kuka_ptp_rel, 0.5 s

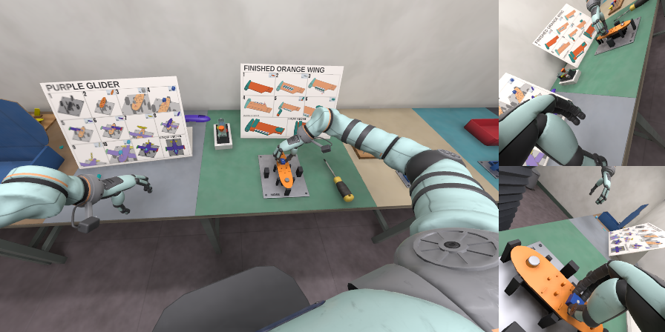R joints 41 66 -42 82 -90 74 92, 488 -308 857, -3 6 -100, 25 97 5, 11, tips 12 27 104, 18 50 105, 3 51 105. L joints 68 76 -74 127 76 -50 44, 430 168 932, 0 1 -100, -70 71 1, 58, tips 12 -4 104, 18 -75 106, 3 -75 106. Torso joints 259. Base. Head -19 46. Camera 124 -27 1378, 57 -23 -79, -33 -94 4

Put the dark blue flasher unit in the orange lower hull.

R: GRIP(17.3)
R: SET_thumb({thumb_x -1.7, thumb_y -18.1, thumb_z 5.4})
R: SET_index({index_x 1.5, index_y 13.1, index_z 4.2})
R: SET_middle({middle_x -0.5, middle_y 10.6, middle_z 2.4})
L: GRIP(58.3)
